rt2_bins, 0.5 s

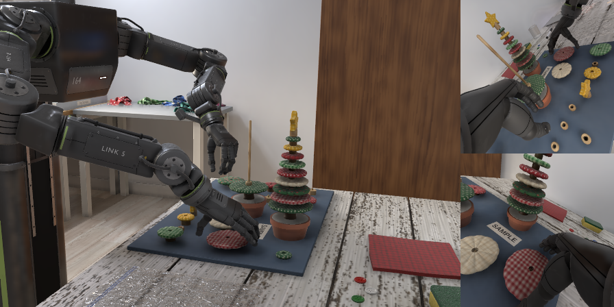R 566 -215 37, -6 33 -94, 98 18 0, 81, tips 12 -18 99, 17 94 101, 4 95 102, -10 96 99, -24 93 82. L 457 43 102, -3 -13 -99, -87 50 -3, 25, tips 13 -20 104, 20 -58 105, 5 -58 105, -8 -34 55, -18 -33 50. Base. Camera 843 -1085 409, -29 93 -22, 95 30 1

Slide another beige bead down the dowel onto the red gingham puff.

0 128 129 124 128 128 128 0 128 133 131 128 126 129 128 125 131 128 122 131 128 123 132 128 128 128 128 128 128 175 128 128 128 128 128 128 128 128 128 128 128 128 128 128 128 128 128 128
